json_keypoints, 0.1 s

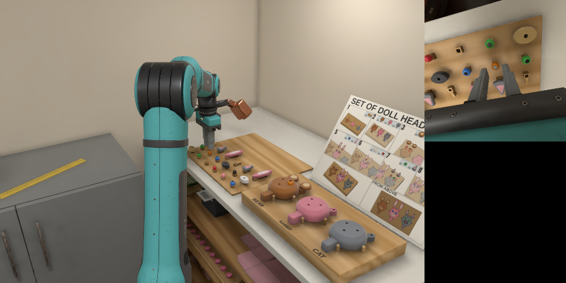R 381 646 55, 0 0 -100, -17 98 0, 25. Base. Camera -10 -617 666, 28 87 -41, 95 -32 -3
{"arm": {"points": [381.1, 645.9, 174.9, 385.1, 623.2, 55.0, 377.2, 668.0, 54.9]}, "base": [0.0, 0.0, 0.000]}

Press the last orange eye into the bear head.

{"arm": {"points": [381.3, 645.4, 169.4, 385.3, 622.7, 49.5, 377.5, 667.4, 49.4]}, "base": [0.2, 0.3, 0.000]}
